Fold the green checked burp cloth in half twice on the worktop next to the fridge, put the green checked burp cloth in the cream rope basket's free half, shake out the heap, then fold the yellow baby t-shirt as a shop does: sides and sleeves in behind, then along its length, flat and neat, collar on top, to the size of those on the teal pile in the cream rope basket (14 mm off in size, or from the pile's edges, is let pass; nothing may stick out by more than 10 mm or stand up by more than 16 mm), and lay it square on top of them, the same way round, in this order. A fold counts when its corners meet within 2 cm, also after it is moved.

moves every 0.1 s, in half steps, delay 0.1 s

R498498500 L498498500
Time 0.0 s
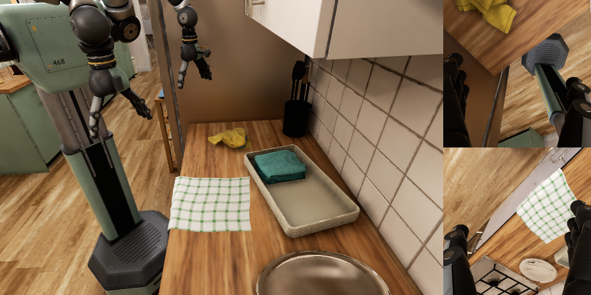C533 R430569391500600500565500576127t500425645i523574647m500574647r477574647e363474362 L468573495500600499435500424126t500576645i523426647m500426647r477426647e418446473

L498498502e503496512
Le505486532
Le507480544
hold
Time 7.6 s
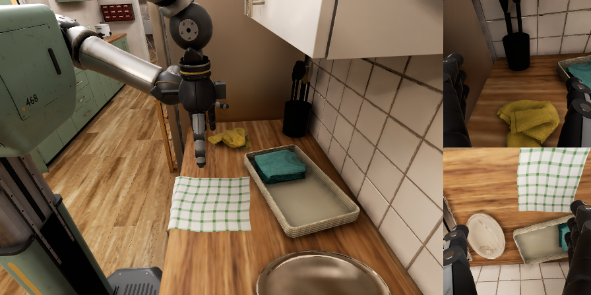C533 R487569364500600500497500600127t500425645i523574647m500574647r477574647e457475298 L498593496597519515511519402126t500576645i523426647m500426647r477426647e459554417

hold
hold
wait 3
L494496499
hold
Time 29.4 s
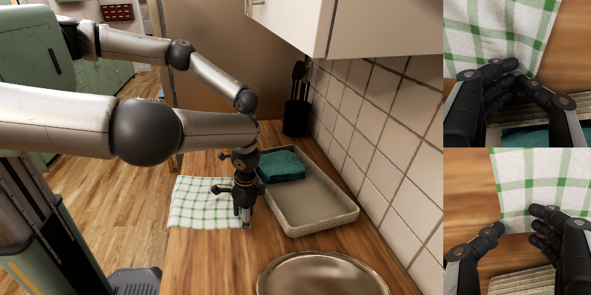C533 R512646371500600500498500600037t500473646i523524647m500528648r477523647e471537321 L517645418500600500499500600000t500507643i523493646m500491646r477492646e463540457

R493500507 Lt500502501i500498500
R493498509 Lm500500501
R493500509 Lt500502501
R493502509 Lr500499501
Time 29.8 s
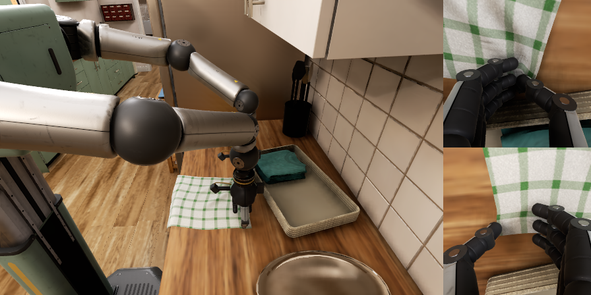C533 R511646373500600500498500600040t500471645i523527647m500528647r477528647e471537322 L517645418500600500499500600000t500508643i523492646m500492646r477492646e463540457

Lt500502501
hold
hold
hold
R498502500
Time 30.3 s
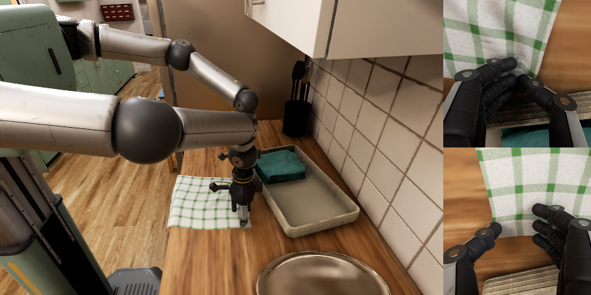C533 R510646374500600500498500600040t500471645i523527647m500528647r477528647e471538323 L517645418500600500499500600000t500509644i523491646m500492646r477491647e463540457

R498506500
R498510500
R498508498
R496508498
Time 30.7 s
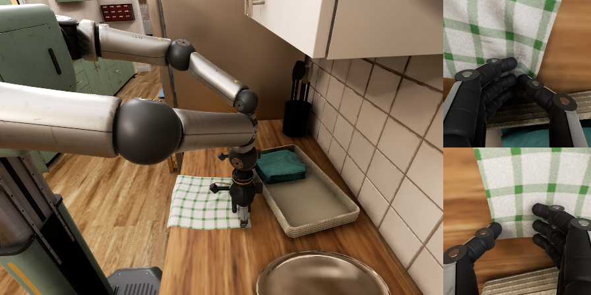C533 R511647375500600500498500600040t500471645i523527647m500528647r477528647e471538324 L517645418500600500499500600000t500509644i523491646m500492646r477491647e463540457

R498506498
hold
R496504498
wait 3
Rt500502500i500497500m500497500r500498500
R496504500t500505500i500495500m500494500r500495500
R496502502i500495500
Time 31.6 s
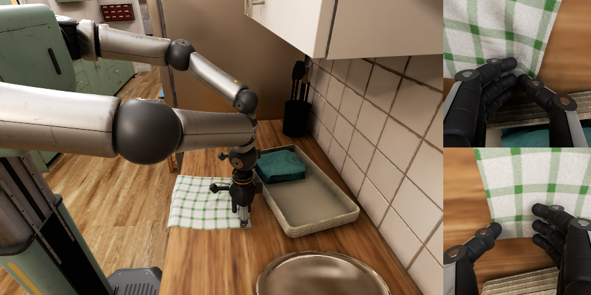C533 R511647375500600500498500600039t500471645i523526647m500527647r477527647e470539324 L517645418500600500499500600000t500509644i523491646m500492646r477491647e463540457

R496504504i500495500m500494500r500495500
R496504504t500505500i500495500m500494500r500495500 L498502500
R496504504i500495500m500494500r500495500
R496504504t500505500i500495500m500494500r500495500
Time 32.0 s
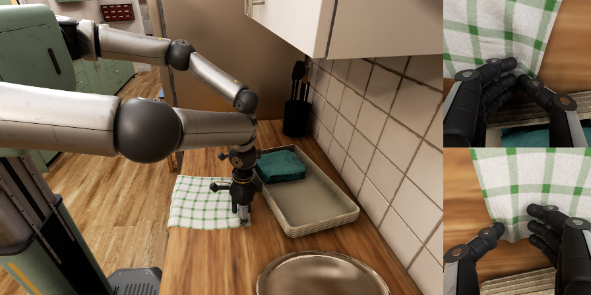C533 R511647376500600500498500600028t500475645i523520647m500521647r477522647e470539325 L517645418500600500499500600000t500509644i523491646m500492646r477491647e463540457

R496504504t500504500i500495500m500494500r500494500
R496504502t500504500i500495500m500494500r500495500
R496504502t500504501i500495500m500494500r500494500
R496504502t500504501i500494500m500494500r500494500
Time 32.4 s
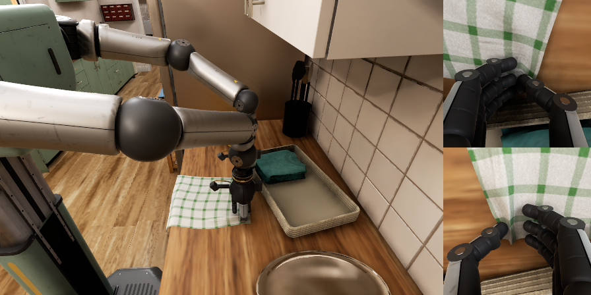C533 R511647377500600500498500600018t500480645i523515647m500515647r477516647e470539326 L517645418500600500499500600000t500509644i523491646m500492646r477491647e463540457

R496504502t500504500i500494500m500494500r500494500
R494504505t500505500i500494500m500494500r500494500
R494504505t500506500i500494500m500494500r500494500
R496504502i500494500m500494500r500494500
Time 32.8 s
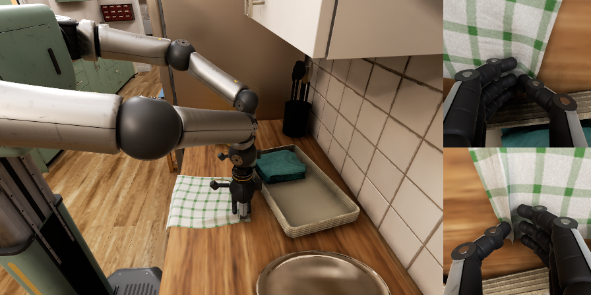C533 R511647378500600500498500600007t500484645i523508647m500508647r477510647e470539327 L517645418500600500499500600000t500509644i523491646m500492646r477491647e463540457

R496504500t500505500i500494500m500494500r500494500
Rt500506499i500494499m500493499r500493499
Rt500506500r500493499
Rt500502499i500499499m500497498r500498499
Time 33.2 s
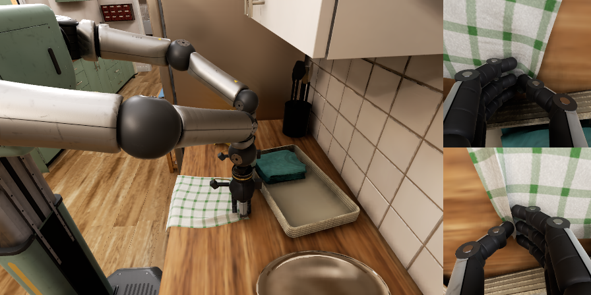C533 R511647379500600500498500600000t500487646i523502647m500505648r477505647e470539327 L517645418500600500499500600000t500509644i523491646m500492646r477491647e463540457

Rt500514494i500493497m500490496r500494497
Rt500525486i500487494m500483492r500488494
R496504498t500531481i500484492m500479490r500485492
hold
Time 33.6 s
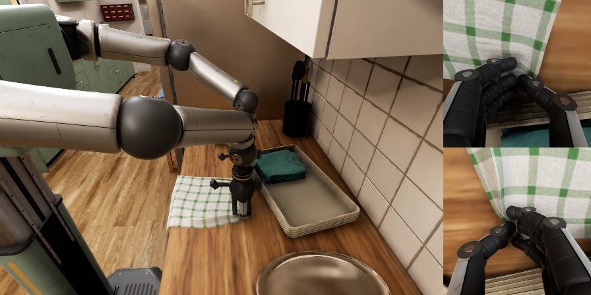C533 R511647379500600500498500600000t500490645i523494644m500506648r477495643e470539327 L517645418500600500499500600000t500509644i523491646m500492646r477491647e463540457

Ri500493496r500494497
Rr500499499
Rm500476489
hold
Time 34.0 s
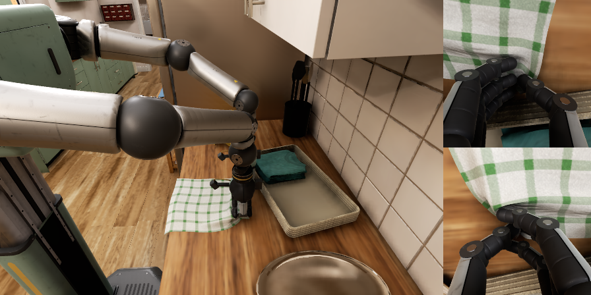C533 R511647378500600500498500600000t500494643i523486639m500509648r477487639e470539327 L517645418500600500499500600000t500509644i523491646m500492646r477491647e463540457

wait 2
Rt500520487i500502501m500478490r500502502 Lt500498499i500502500m500501499r500501499
Rt500517490i500504502m500480492r500504503 Lt500494498i500504499m500503499r500504499
Rt500515492i500505503m500481493r500505504 Lt500490496i500506498m500505498r500506498
Rt500513493m500482494 Lt500491496r500505498
Rt500512494i500504503m500483494r500503502 Lt500492496i500505498m500505498r500504498
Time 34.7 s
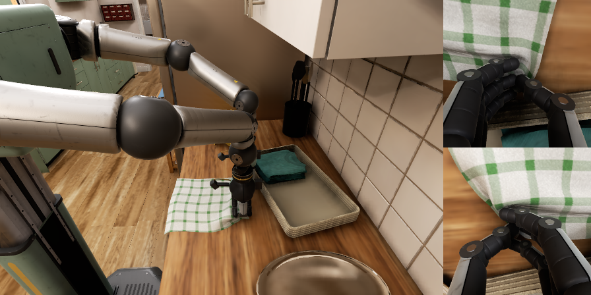C533 R511647378500600500498500600000t500494644i523489641m500508649r477491642e470539327 L517645418500600500499500600000t500505643i523494645m500493646r477495645e463540456

Rt500512494 Li500503499m500506498
R496504498t500511494m500484494r500503501
R496502498 L498500498
R496500498t500511495 L498496498
R496496498m500485494 L498492498
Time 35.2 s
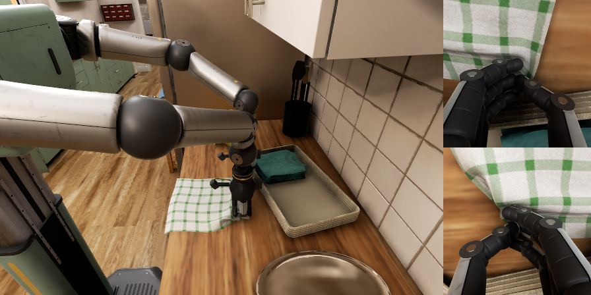C533 R511647378500600500498500600000t500493644i523492643m500508649r477492642e470539327 L517645419500600500499500600000t500505642i523498644m500492646r477498644e463540457

R496490498498500500500t500510495i500502501 L496488498
R496484498 L496484498
R496480498i500501500 L496482498500498500500
R498482496 L498484498
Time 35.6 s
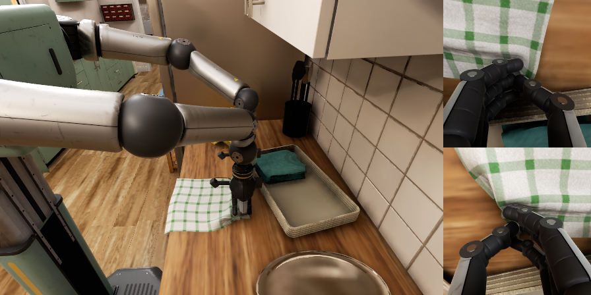C533 R511645378500600499498501600000t500493644i523493643m500508649r477494643e470538327 L517644418500600500499500600000t500504642i523498644m500491646r477498644e463539458

L498492496
hold
hold
R498498496r500501501 L498498498
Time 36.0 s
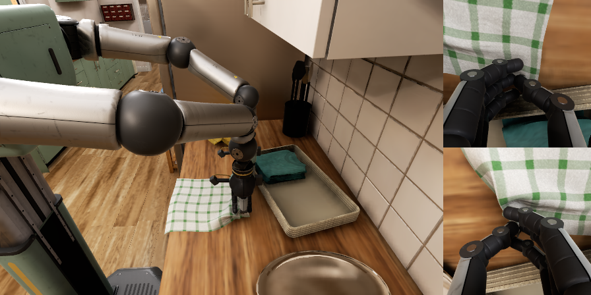C533 R511643378500600499498501600000t500493644i523493643m500508649r477494643e471536326 L517642418500600500498500600000t500504642i523498644m500491646r477498644e463538458

R497498494 L495498494t500498498i500497501m500504498r500497501
R499498490 L495498490t500511502i500486503m500492500r500486503
R498498486 L497498488t500523503i500477503m500487500r500477503
R498500480 L497498486t500524502i500477502m500486500r500478502
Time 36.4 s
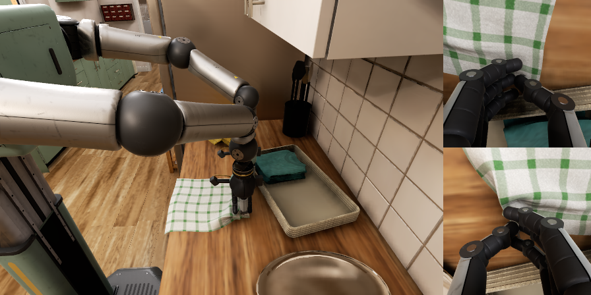C533 R511643377500600499498501600000t500493644i523493643m500508649r477495644e471536326 L517642417500600500498500600000t500506642i523495645m500490646r477495645e464538457

R498500478 L496500482t500518501m500485500
R500500478 L496500482m500491500
R501500476 L496498482r500497500
R499500476 L496498480i500499500
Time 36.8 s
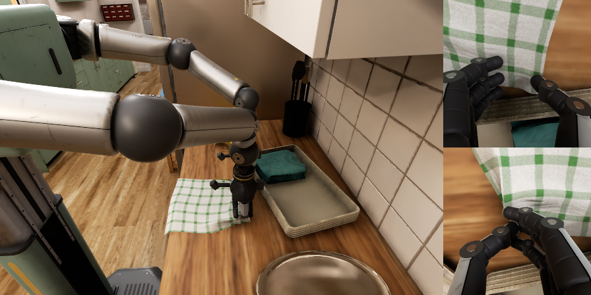C533 R511643373500600499498501600000t500493644i523493643m500508649r477495644e471536322 L517642414500600500498500600036t500528645i523473647m500474646r477474647e464539455

R499500476 L496500480
R499500476 L496500480
R499500476 L496500482
R499500476 L494500481
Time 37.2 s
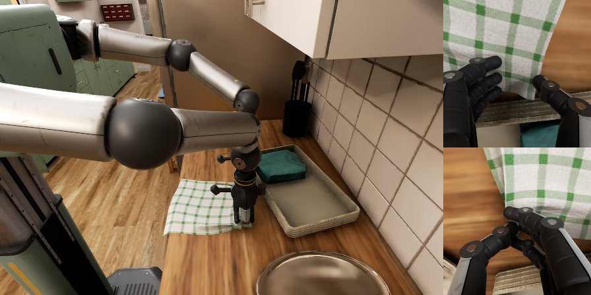C533 R512644368500600499498501600000t500493644i523493643m500508649r477495644e471536317 L516642410500600500498500600039t500530645i523472647m500473646r477473647e465539452

R500500478 L494500481
R500498478 L496500482
R500498478 L496500484
R498500482 L497498486
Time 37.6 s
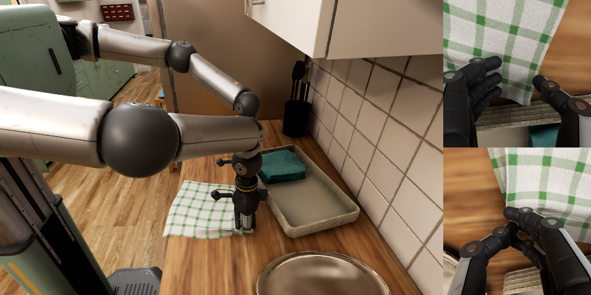C533 R512644363500600499498501600000t500493644i523493643m500508649r477495644e471536313 L516643406500600500498500600039t500530645i523472647m500473646r477472647e465540449

R498500486 L497498490
R497500490 L495498492
R497498494
L496498498
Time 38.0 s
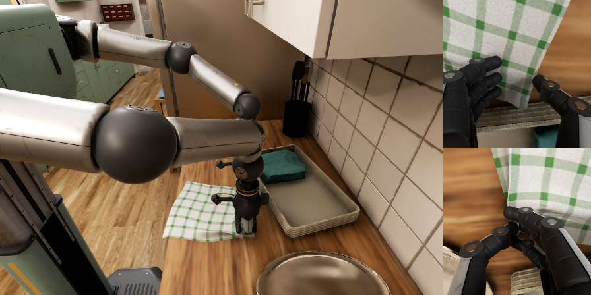C533 R513644360500600499498501600000t500493644i523493643m500508649r477495644e471536311 L516643404500600500498500600039t500530645i523472647m500473646r477472647e465540447

hold
hold
L499504494
L503508490500502498500
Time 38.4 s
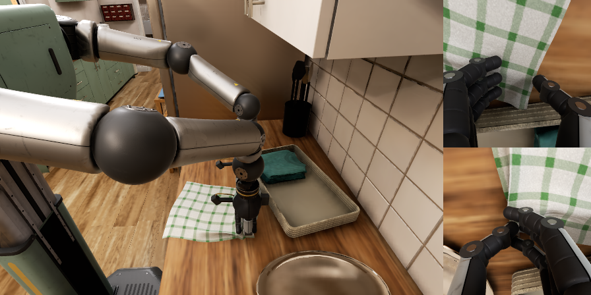C533 R513644360500600499498501600000t500493644i523493643m500508649r477495644e471536310 L516643403500600500498500600039t500530645i523472647m500473646r477472647e465540447

R498498500502500500500 L503508488
L503508490
L503508490502500500500
L503506490
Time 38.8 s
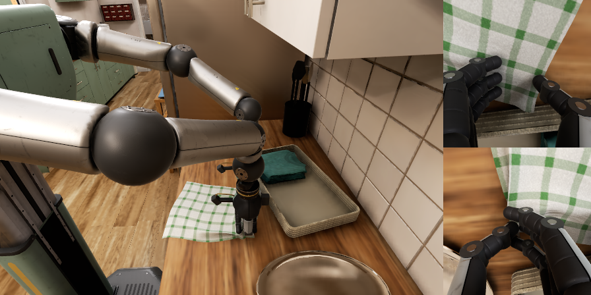C533 R513644360500600500498500600000t500493644i523493643m500508649r477495644e471536310 L517645401500600500498500600039t500530645i523472647m500473646r477473646e465542444

L501506494
hold
Lm500499501r500497501
Lm500498501r500496501
Li500498501
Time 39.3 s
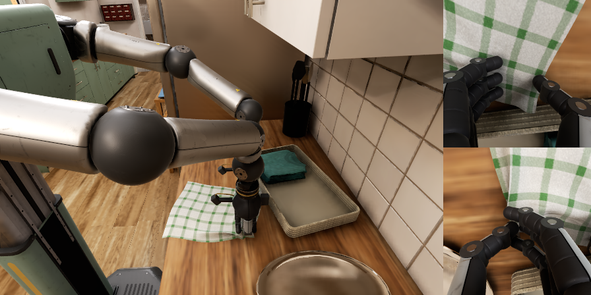C533 R513644360500600500498500600000t500493644i523493643m500508649r477495644e471536310 L518645400500600500499500600039t500530645i523473646m500473646r477474646e465542441

hold
Lr500495501
L496504500m500497501
L496500500i500497501
hold
Lr500497501
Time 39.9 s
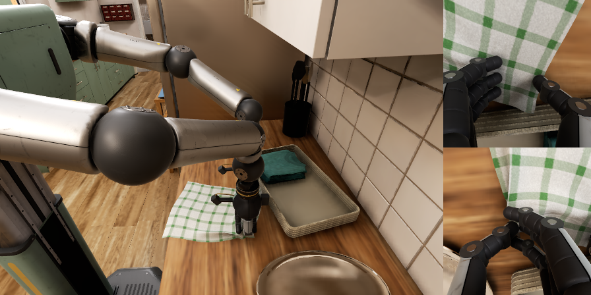C533 R513644360500600500498500600000t500493644i523493643m500508649r477495644e471536310 L518645400500600500499500600039t500530645i523472647m500472647r477471646e465542442

R496498498 L496500498
hold
L496498498r500499501
hold
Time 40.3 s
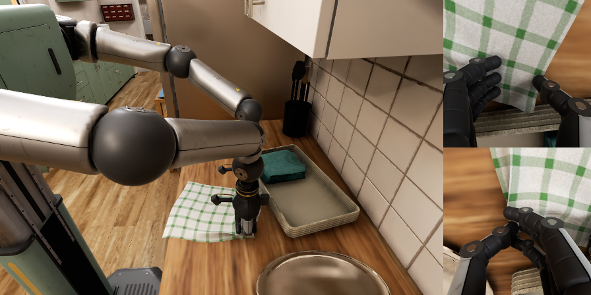C533 R513644360500600500498500600000t500493644i523493643m500508649r477495644e471536310 L518645400500600500498500600040t500530645i523472647m500472647r477471647e466542441

L492500501i500499500
L488500501i500501500m500501500
L484500502r500500501
L482500504
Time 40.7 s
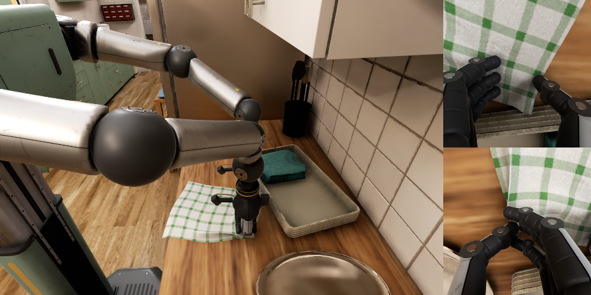C533 R513644360500600500498500600000t500493644i523493643m500508649r477495644e471536310 L517645399501600500499500600041t500530645i523471647m500471647r477471647e465542442

L484500504r500501500
L484500502
L484500502
L484500504
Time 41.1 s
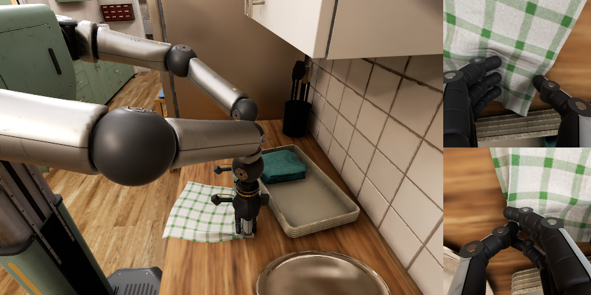C533 R513644360500600500498500600000t500493644i523493643m500508649r477495644e471536310 L514645400501600500499500600040t500530645i523472647m500472647r477472647e465542445

L484500504
L484500502
L484500502
L486500502r500500499
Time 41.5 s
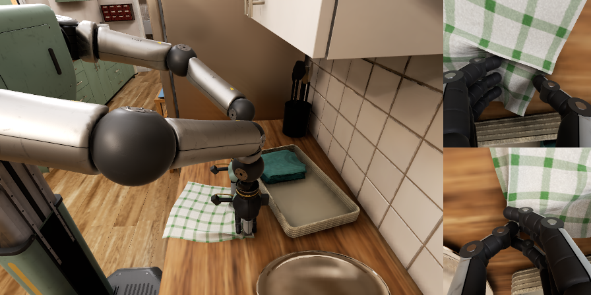C533 R513644360500600500498500600000t500493644i523493643m500508649r477495644e471536310 L511645400501600500498500600040t500530645i523472647m500472647r477472647e465542448

L486500502i500501499
L486500500m500501499
L490500499
hold
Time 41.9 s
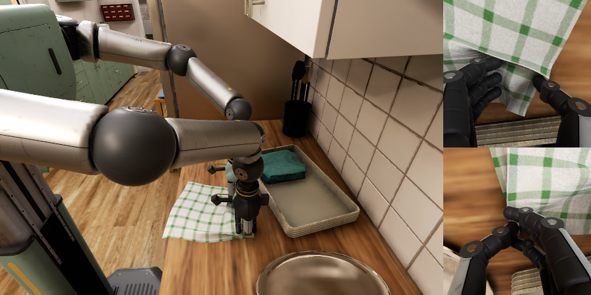C533 R513644360500600500498500600000t500493644i523493643m500508649r477495644e471536310 L509645400500600500498500600039t500530645i523473646m500473646r477472646e464543450

hold
L498492500m500499500
L500484500r500500501
L502484500498500500500
L502488502
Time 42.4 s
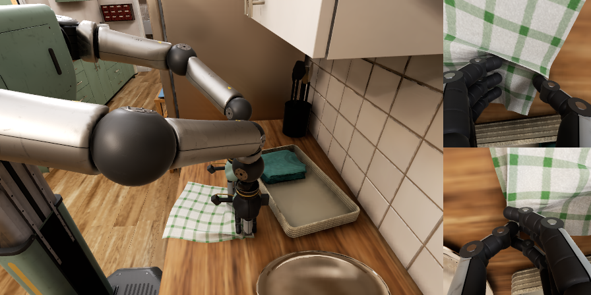C533 R513644360500600500498500600000t500493644i523493643m500508649r477495644e471536310 L509644400500600500499500600039t500530645i523473646m500472646r477472646e464542450

L504494502
L506496501
L508498499
L512500501
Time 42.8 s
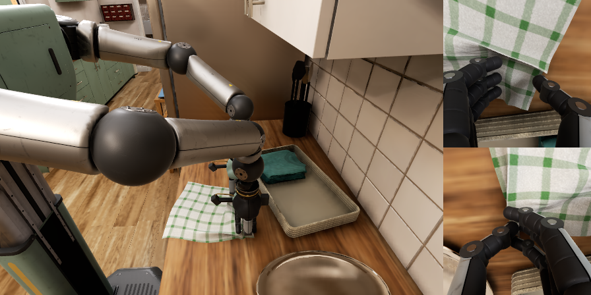C533 R513644360500600500498500600000t500493644i523493643m500508649r477495644e471536310 L510643401500600500498500600040t500530645i523473646m500472646r477472647e465541450

L514502500
L516504500
L518506500
L518508500
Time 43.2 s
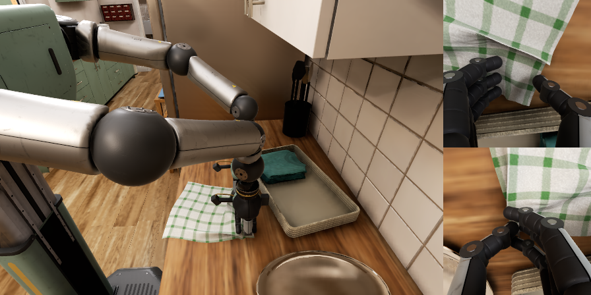C533 R513644360500600500498500600000t500493644i523493643m500508649r477495644e471536310 L514643401500600500499500600040t500530645i523473646m500472646r477472647e465541447

L510504501
hold
hold
hold
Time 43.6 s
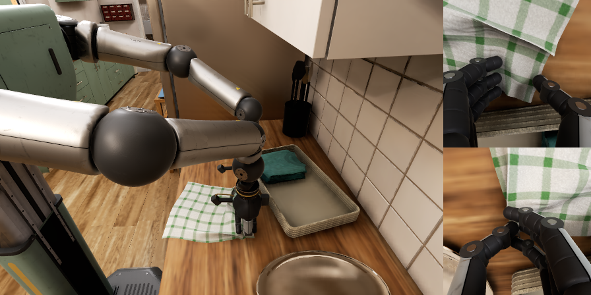C533 R513644360500600500498500600000t500493644i523493643m500508649r477495644e471536310 L517645401500600500499500600040t500530645i523473646m500472646r477472647e465542444

hold
hold
L496500502
hold
hold
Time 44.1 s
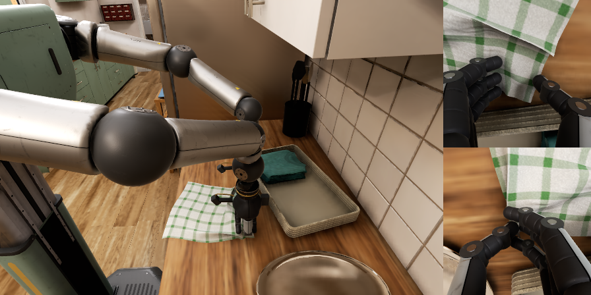C533 R513644360500600500498500600000t500493644i523493643m500508649r477495644e471536310 L517645401500600500498500600040t500530645i523473646m500472646r477472647e465542444

hold
L500492496500502500500
L501488494502506500500
L503490494502508500500
L504494496500508500500
